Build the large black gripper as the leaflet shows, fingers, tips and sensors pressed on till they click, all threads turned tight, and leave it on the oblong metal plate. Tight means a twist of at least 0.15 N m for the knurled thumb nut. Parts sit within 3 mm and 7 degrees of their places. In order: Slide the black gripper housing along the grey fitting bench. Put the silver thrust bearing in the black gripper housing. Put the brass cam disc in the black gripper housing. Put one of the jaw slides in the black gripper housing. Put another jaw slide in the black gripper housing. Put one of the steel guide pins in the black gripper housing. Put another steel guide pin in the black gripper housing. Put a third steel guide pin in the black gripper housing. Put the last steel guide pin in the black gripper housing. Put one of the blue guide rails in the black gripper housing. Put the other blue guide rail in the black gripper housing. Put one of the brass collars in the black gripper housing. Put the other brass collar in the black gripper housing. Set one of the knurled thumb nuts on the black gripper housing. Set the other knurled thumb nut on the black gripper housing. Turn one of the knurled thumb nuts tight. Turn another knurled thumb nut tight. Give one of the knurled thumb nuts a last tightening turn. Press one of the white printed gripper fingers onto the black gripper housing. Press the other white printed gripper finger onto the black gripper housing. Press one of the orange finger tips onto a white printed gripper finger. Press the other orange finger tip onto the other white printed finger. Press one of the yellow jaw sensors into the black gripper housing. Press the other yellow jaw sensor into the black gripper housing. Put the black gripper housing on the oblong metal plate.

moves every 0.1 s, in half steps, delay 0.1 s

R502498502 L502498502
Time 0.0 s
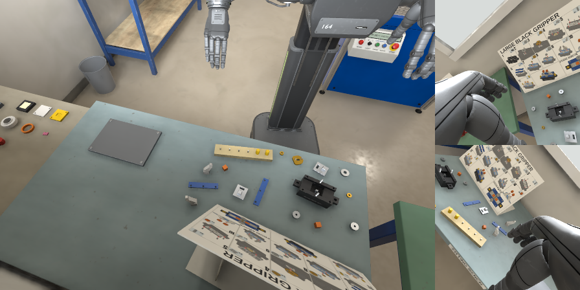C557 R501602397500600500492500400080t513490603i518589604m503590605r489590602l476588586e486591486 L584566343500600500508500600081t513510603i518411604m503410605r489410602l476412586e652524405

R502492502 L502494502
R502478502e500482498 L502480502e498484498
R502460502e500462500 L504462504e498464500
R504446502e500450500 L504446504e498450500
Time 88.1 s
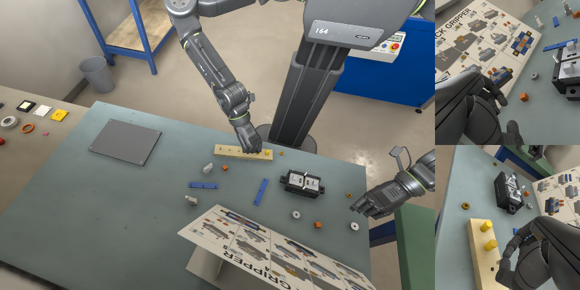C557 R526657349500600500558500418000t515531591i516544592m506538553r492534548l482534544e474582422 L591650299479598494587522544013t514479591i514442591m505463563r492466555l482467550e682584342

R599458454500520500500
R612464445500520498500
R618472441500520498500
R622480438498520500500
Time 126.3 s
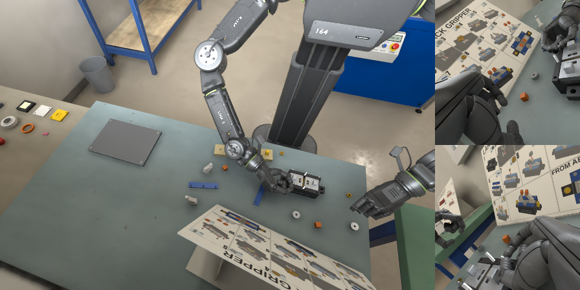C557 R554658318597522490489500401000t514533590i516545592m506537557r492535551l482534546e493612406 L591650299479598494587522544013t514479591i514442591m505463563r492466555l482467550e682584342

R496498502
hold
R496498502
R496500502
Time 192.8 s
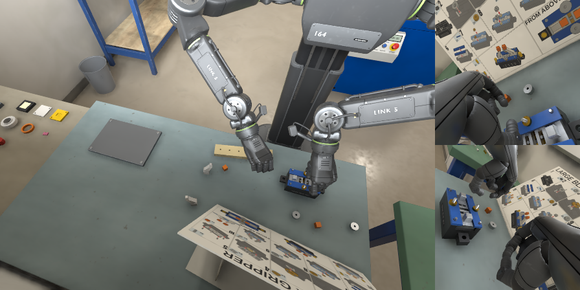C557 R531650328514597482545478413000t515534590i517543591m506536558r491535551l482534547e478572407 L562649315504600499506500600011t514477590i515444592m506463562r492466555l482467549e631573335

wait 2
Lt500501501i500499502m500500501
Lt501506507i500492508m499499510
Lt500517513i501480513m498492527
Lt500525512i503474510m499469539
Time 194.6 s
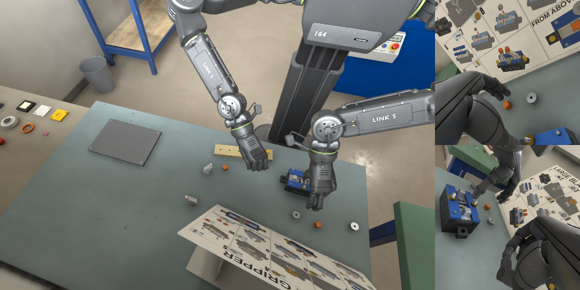C557 R526650329514597482545478414000t515534590i517543591m506536558r491535551l482534547e477570409 L559651305503600501497500600064t513499604i520423605m505423605r492467556l482467550e627576336

L486538447498480504500t500487500i500512500m500512500
L493538468498480504500t500488500i500513500m500512500e463534517
L497534484498480504500t500496500i500502500m500501500r500500499
L500522494t500493499i500503500m500502499r500500498l500500498
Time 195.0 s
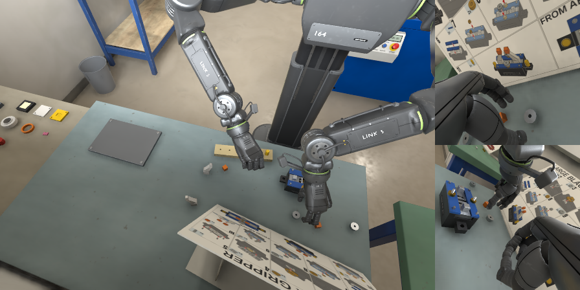C557 R525650330514597482545478413000t515534590i517543591m506536558r491535551l482534547e477569410 L557658298501600501486499599038t513486604i520436605m505435605r492467556l482467550e621582338

L502512500498492502500t500498500i500503500m500503500r500499500l500500501
Lt500499500i500502500m500502500l500500501
Lt500495500i500504500m500504500r500499499l501500500
Lt500501500i500499500m500499500r500501500l501500500
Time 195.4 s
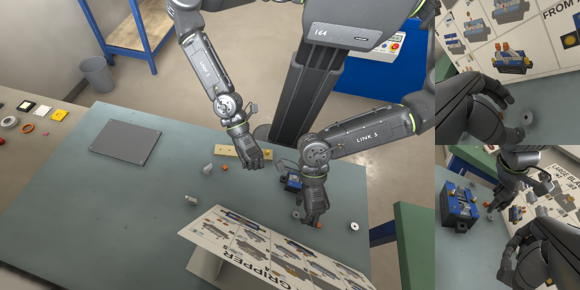C557 R525650330514597482545478413000t515534590i517543591m506536558r491535551l482534547e477569410 L557659298500600500482500598030t513481604i520439605m505438605r492467555l483467550e620584339

Lt500496500i500502500m500502500r500501500
Lt500502500i500499500
Li500501500
L498504500
L492516499
L490528499
L494534500
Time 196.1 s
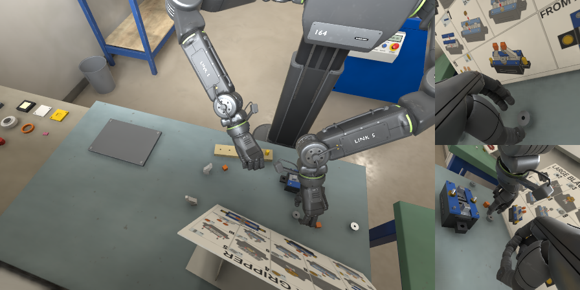C557 R525650330514597482545478413000t515534590i517543591m506536558r491535551l482534547e477569410 L555662298500600500482500598032t513483604i520439605m505439605r492467555l483467550e618586340

L498530502
L502522502
L502512502
L502506502
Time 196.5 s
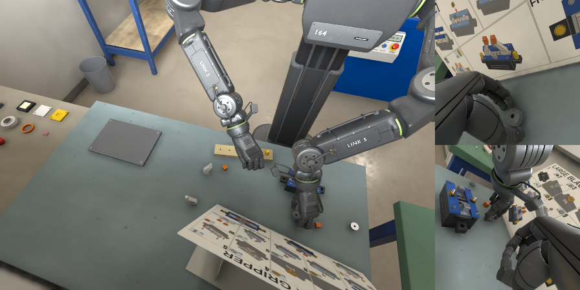C557 R525650330514597482545478413000t515534590i517543591m506536558r491535551l482534547e477569410 L555666298500600500482500598032t513483604i520439605m505439605r492467555l483467550e616589341

hold
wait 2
Lt500498500i500502500m500502500
Lt500496500i500504500m500504500
Lt500496500i500504500m500504500
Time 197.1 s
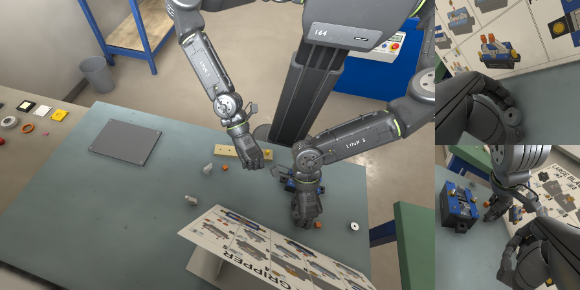C557 R525650330514597482545478413000t515534590i517543591m506536558r491535551l482534547e477569410 L555667298500600500482500598029t513482604i520441605m505440605r492467555l483467550e616589342

Lt500496500i500504500m500504500
Lt500496500i500504500m500504500
Li500504500m500504500
Lt500496500i500504500m500504500
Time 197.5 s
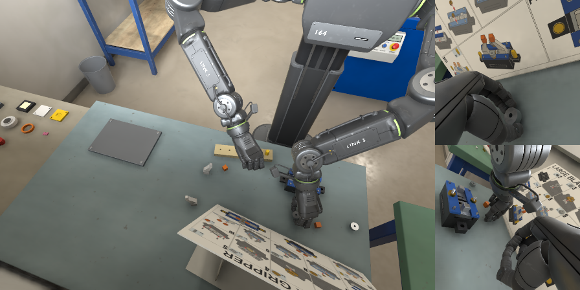C557 R525650330514597482545478413000t515534590i517543591m506536558r491535551l482534547e477569410 L555667298500600500482500598019t513477604i520446605m505445605r492467555l483467550e616589342

Lt500496500i500505500m500504500
Lt500501500i500501500m500505500
Lt500497499i500501499m500501499
Lt500491497i499503498m500502498r500499498l500500499
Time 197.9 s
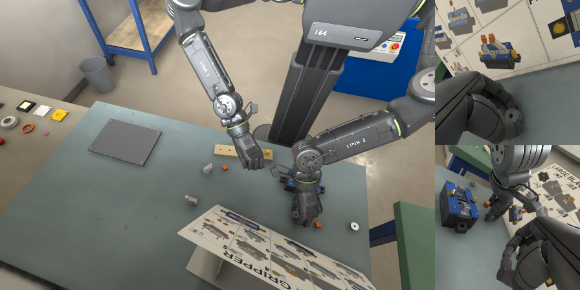C557 R525650330514597482545478413000t515534590i517543591m506536558r491535551l482534547e477569410 L555667298500600500482500598017t513478605i520448605m505448605r492467555l483467550e616589342

Lt501488497i499504499m500502498r500500497l500500498
Lt501492498i499503499
Li499504499r500500498l500500498
Li499505499m500504499r500500498l500500498
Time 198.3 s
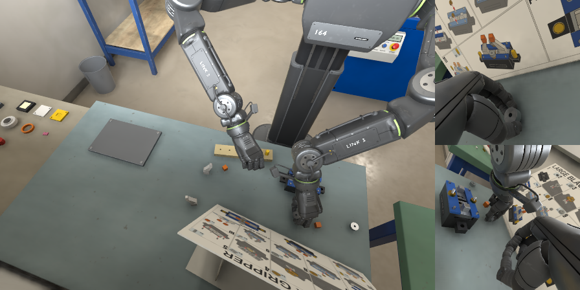C557 R525650330514597482545478413000t515534590i517543591m506536558r491535551l482534547e477569410 L555667298500600500482500598016t513475604i520447605m505447605r492467552l482467548e616589342

Lr500500498
Lt500493498r500500498l501499498
Lt500492498r500500498
Lr500500498l500499498
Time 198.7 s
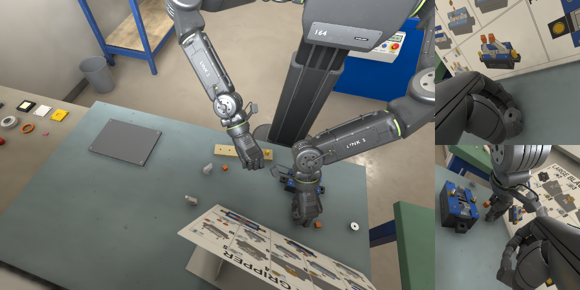C557 R525650330514597482545478413000t515534590i517543591m506536558r491535551l482534547e477569410 L555667298500600500482500598016t513476604i520448605m505447605r492466550l483466545e616589342

L502494502t501491498r500499498
L502484502l500500498
L504474504l500499499
L504466506498498500500m499505498r499499499
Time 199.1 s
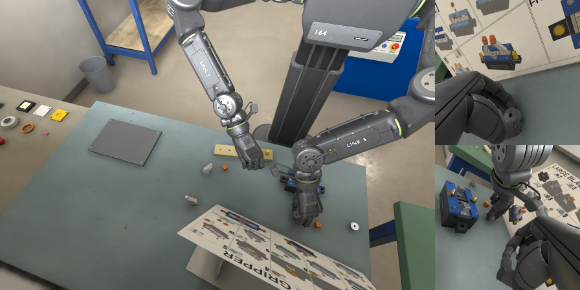C557 R524650330514597482545478413000t515534590i517543591m506536558r491535551l482534547e477569410 L554665298500600500482500598015t513475604i520447605m505447605r492466548l482466543e617588341

L509458511
L512452519t501490497i499506498
L515448537r500499499
L522448554500498500500e521442484
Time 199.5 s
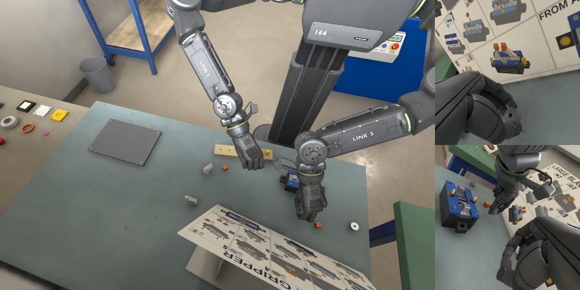C557 R524650330514597482545478413000t515534590i517543591m506536558r491535551l482534547e477569410 L556657300500600499481501598015t513475604i520448605m504448605r491465547l482465543e620583339

L525456566e513428489
L529468566
Re502500498 L527480558500498498500e500446498
L522488548e492456503
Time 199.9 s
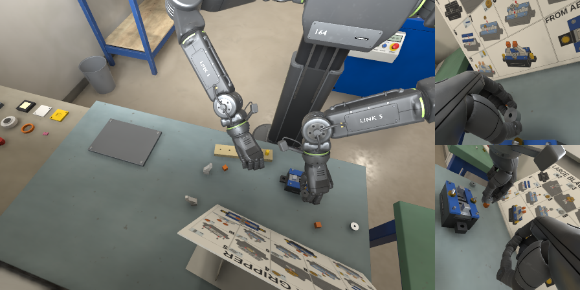C557 R525650330514597482545478414000t515534590i517543591m506536558r491535551l482534547e477569410 L560651311500600498481502598015t513475604i520448605m504448605r492464547l482465543e623573337

L517494535500498498500e488468505
Le496484502
hold
hold
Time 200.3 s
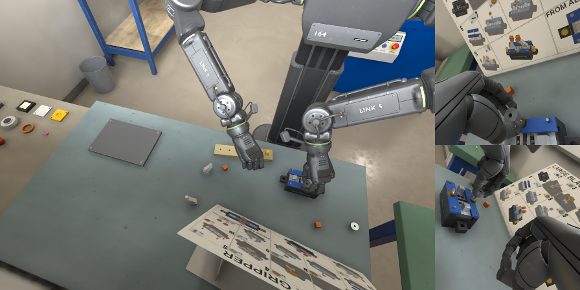C557 R524650330514597482545478413000t515534590i517543591m506536558r491535551l482534547e477570410 L561651315500600498480502598015t513475604i520448605m504448605r492464547l482465543e622568337

hold
hold
L502500502498500504500
L504500502496498506500
L504504502496498506500
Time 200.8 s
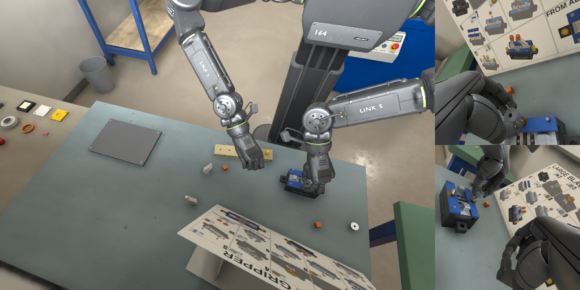C557 R524650330514597482545478413000t515534590i517543591m506536558r491535551l482534547e477570410 L561651315499600497480502598015t513475604i520448605m504448605r492464547l482465543e622569337

L504506502
L502508502
L502508502
L502506502
